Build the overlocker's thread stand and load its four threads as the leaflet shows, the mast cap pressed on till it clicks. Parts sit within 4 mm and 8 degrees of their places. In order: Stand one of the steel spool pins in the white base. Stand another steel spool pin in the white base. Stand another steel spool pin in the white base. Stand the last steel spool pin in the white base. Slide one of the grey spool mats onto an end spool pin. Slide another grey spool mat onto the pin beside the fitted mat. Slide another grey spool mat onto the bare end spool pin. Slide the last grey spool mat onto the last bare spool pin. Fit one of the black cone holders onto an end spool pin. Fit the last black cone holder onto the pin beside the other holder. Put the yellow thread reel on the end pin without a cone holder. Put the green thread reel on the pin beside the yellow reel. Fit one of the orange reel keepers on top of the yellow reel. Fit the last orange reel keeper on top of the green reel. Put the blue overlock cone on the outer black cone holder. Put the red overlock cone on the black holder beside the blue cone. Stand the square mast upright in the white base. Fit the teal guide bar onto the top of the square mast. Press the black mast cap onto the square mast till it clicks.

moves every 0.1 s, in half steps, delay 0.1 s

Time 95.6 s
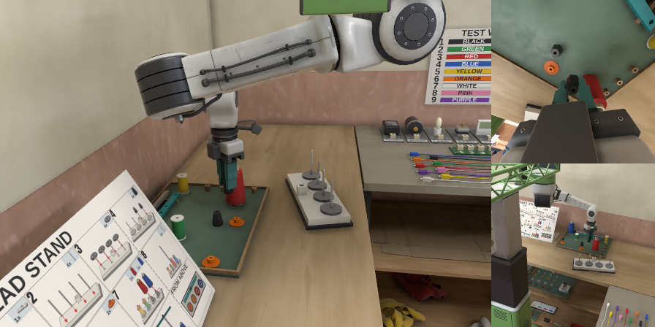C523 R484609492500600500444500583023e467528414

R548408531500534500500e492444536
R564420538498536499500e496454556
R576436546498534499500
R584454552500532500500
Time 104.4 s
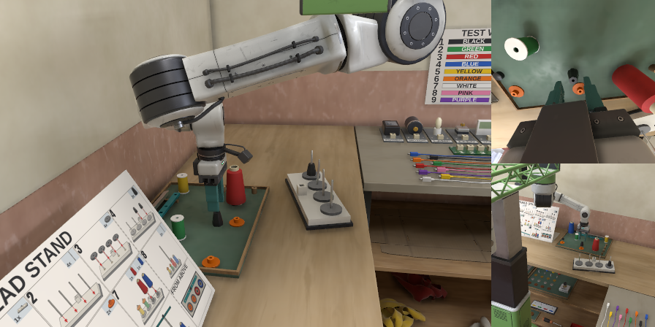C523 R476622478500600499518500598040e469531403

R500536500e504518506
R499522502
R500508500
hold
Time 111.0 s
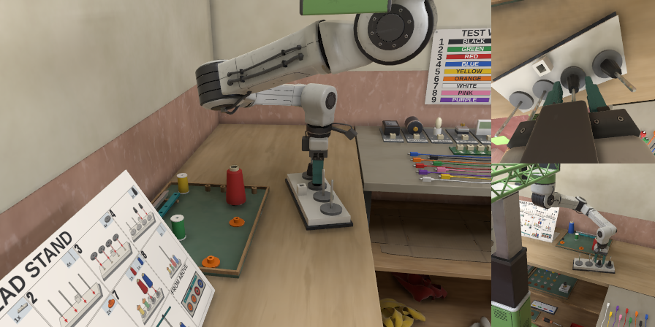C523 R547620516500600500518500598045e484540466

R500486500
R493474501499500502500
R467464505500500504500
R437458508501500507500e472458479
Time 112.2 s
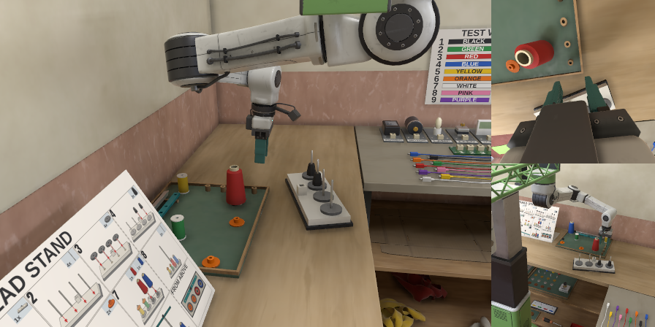C523 R503605521492600502518500598045e472524451

R390480513e489476480
R390480513500500504500
R390482515502500505500
R392484514502500505500
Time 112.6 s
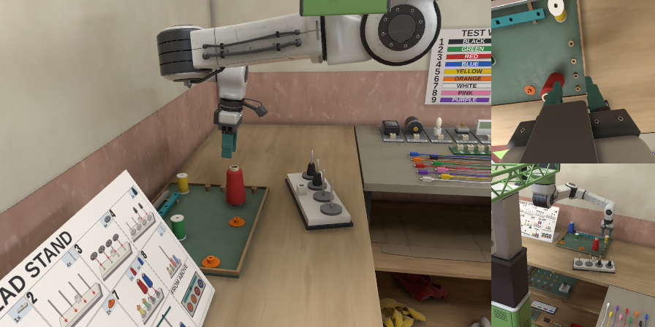C523 R477600525488599502518500598045e470520445

R395486513502500505500e499492502
R399490513502500505500e501492507
R411494512501500507500e503498508
R425500510e504502515
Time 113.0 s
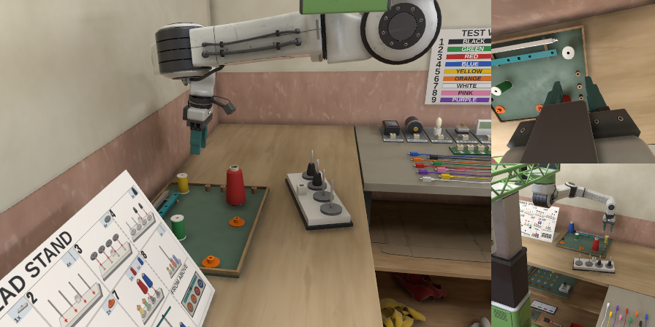C523 R456598527484599503518500598045e470519446

R441506508500500504500
R455510506502500505500
R474512504
R488512501
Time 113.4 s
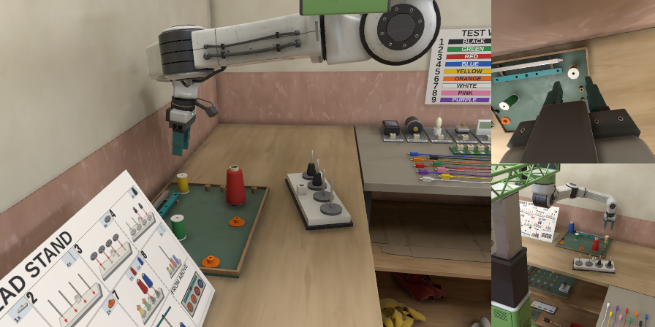C523 R447600528482598503518500598045e471521448

hold
R500502500
hold
hold
hold
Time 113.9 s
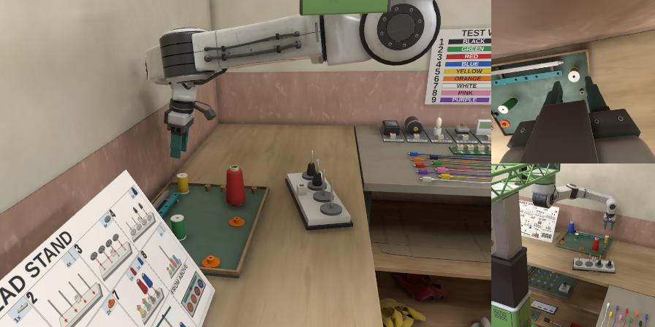C523 R446601528482598504518500598045e471522448

R501508498
R503522499
R503544499
R502560501
R500570500
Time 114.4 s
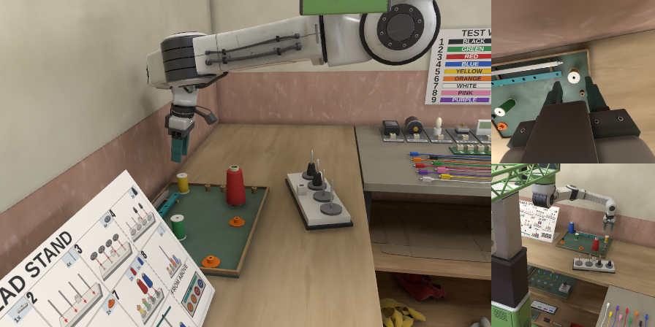C523 R447608528482598503518500598045e472527449

R500570500e514536513
R500562500
R500548500
R501532498
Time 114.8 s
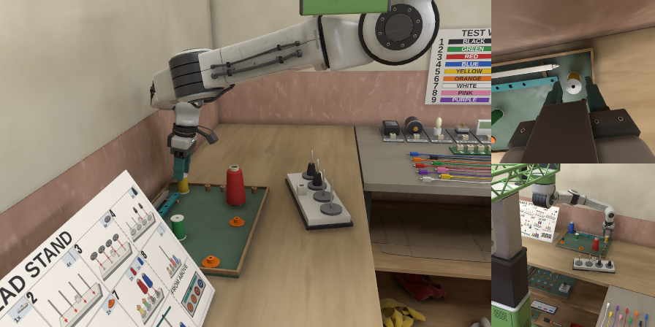C523 R446621529482598503518500598045e475534452

R500518500
R502508501
hold
hold
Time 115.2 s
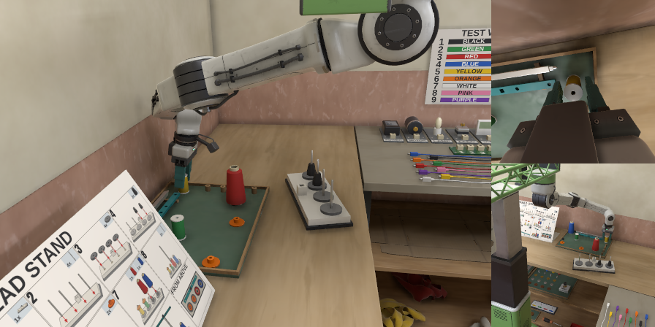C523 R447625528482598504518500598045e476536452

hold
hold
R500498500499500502460
R500500500499500502460
R500500500500500500460
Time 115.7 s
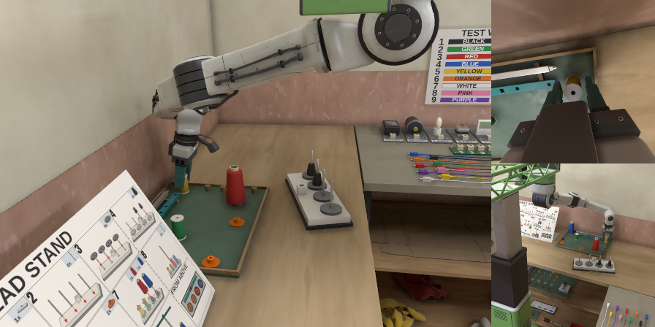C523 R446625528481598503518500598045e476536452

hold
hold
R500498500500500500462
hold
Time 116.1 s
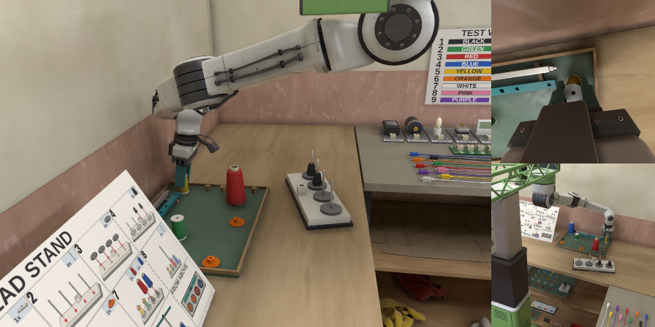C523 R446625528481598503518500598031e476536452

hold
R502498501
R502486501
R503470499
R506444496
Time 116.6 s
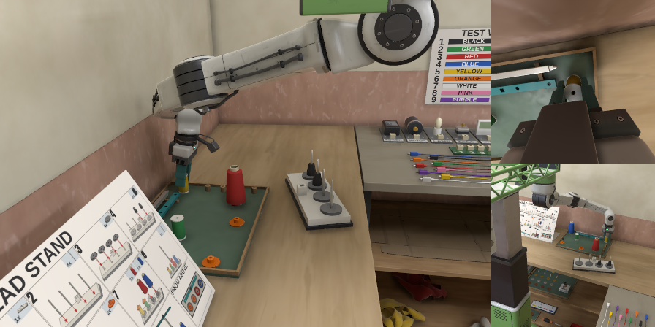C523 R447624529481598503518500598031e476535452

R515422491e478448477
R532408484e474434470
R553410476
R571422469
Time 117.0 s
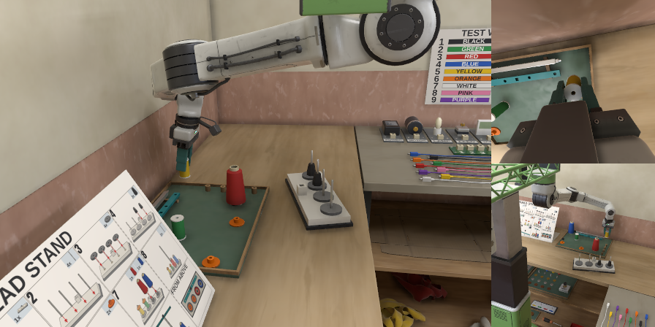C523 R451607526481598504518500598031e470522445

R583436463
R594452459e488462464
R599462457e492468474
R602474455e494472480
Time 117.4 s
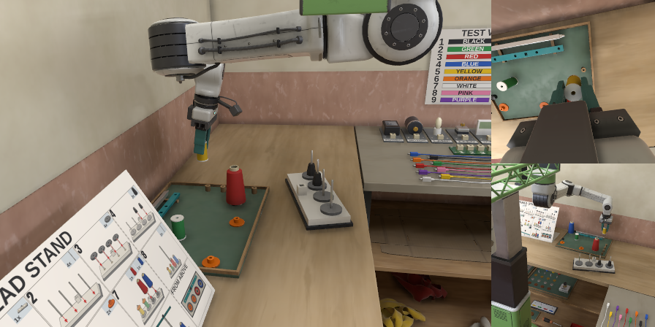C523 R469595519481598504518500598031e467514437

R605482454e497484488
R605484454e497486492
R605486454e498490499
R605486454e500492509
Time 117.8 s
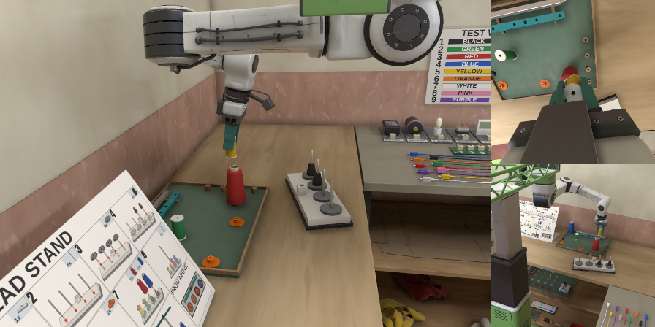C523 R490591509481598504518500598031e467511435

R604486455e502494519
R604484455e505500527
R605486454e507502536
R605488454e511504547
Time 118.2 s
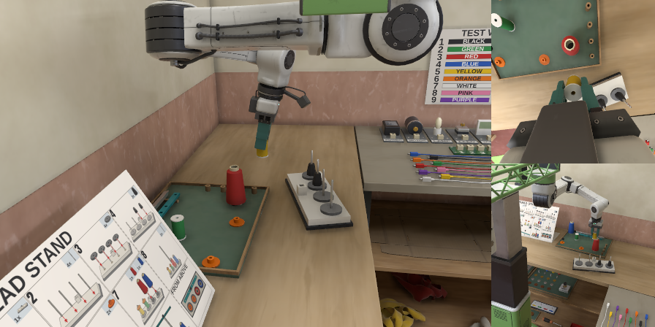C523 R512588499481598504518500598031e468510440

R604488455e515508558
R601488458e524514568
R596494458e528522572
R586500462e533526572
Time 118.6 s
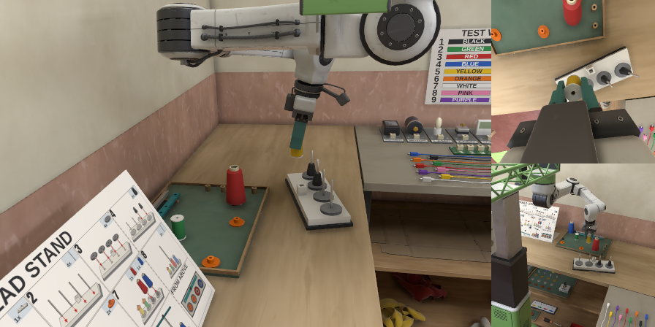C523 R533585490481598503518500598031e472513454

R571502469e530522564
R557508476
R541512482
R525514489
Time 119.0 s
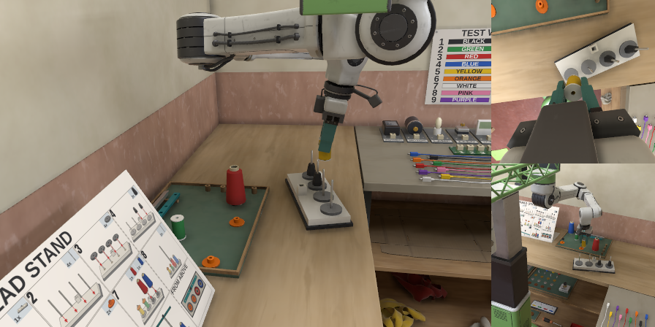C523 R547586484481598503518500598031e479518466

R511514494
R505508498
hold
hold
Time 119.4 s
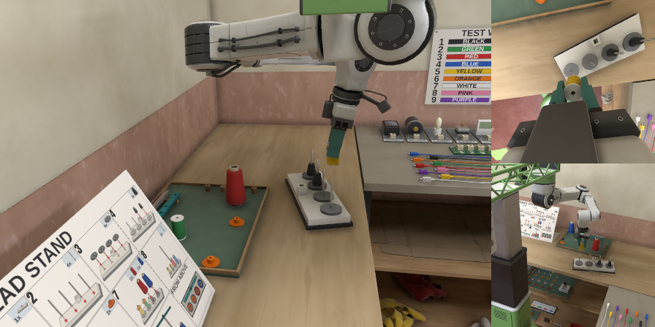C523 R549589483481598503518500598031e480520467

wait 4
R497508492
R496518485
R496532485
R498542490e501522494
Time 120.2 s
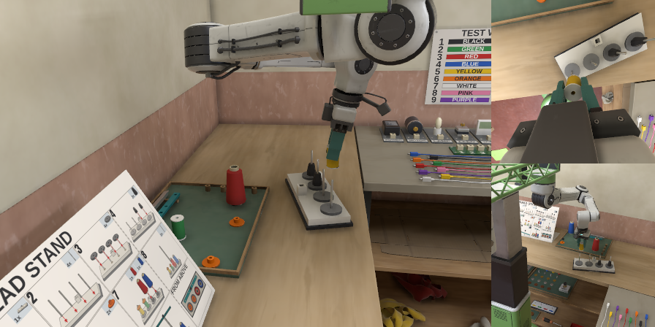C523 R549591481481598503518500598031e479522465

R500538496e501516498
R501528498
R501524498
R501530498
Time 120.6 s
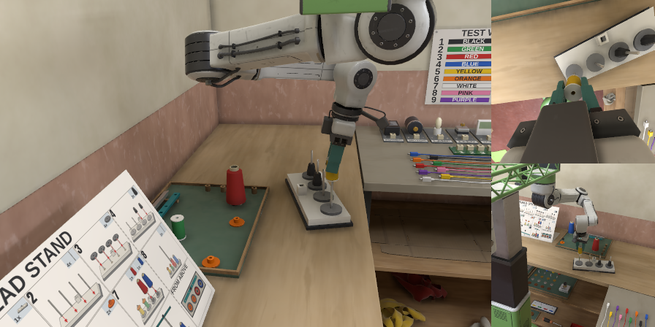C523 R548599480481598503518500598031e480526465

R500548500
R500564500e506534496
R500566500e508534497
R502558501e506532496
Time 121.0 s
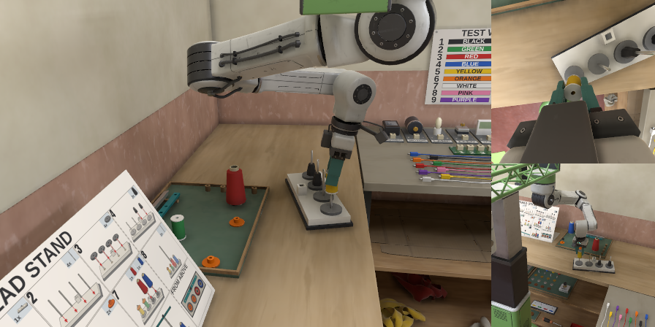C523 R548610480481598503518501598031e481533464

R500540500e504522495
R500524500
R501510498
hold
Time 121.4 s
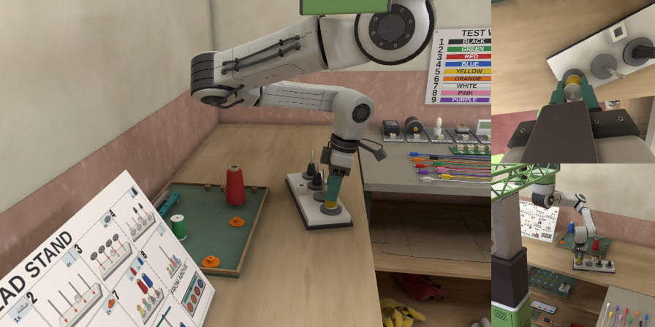C523 R548618480481598503518500598031e482536463

R500500500
hold
hold
R500500500500500500515
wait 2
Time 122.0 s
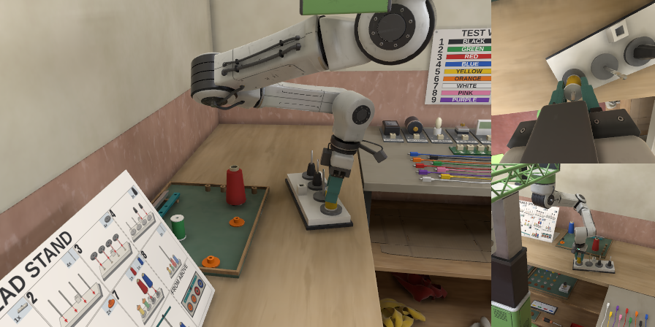C523 R548618480481598503518500598031e482536463

hold
hold
hold
R500492500
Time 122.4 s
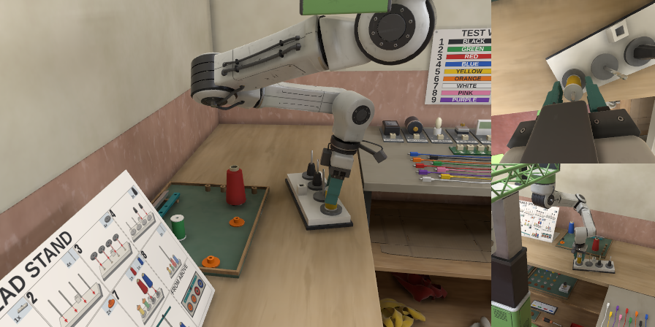C523 R548618480481598503518500598046e482536463

R500478500
R494456499501500498500
R484430497500500496500e473446481
R463416494499500493500e459424455
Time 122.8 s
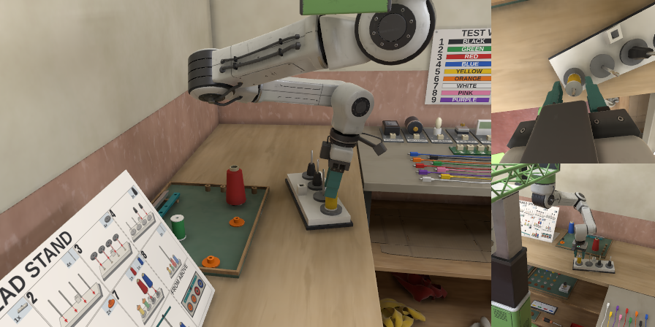C523 R547609480483598503518500598046e479531461

R439418490499500493500e445414418
R414434485499500493500e442414381
R398454482499500493500e450420360
R389472482498500495500e465432352
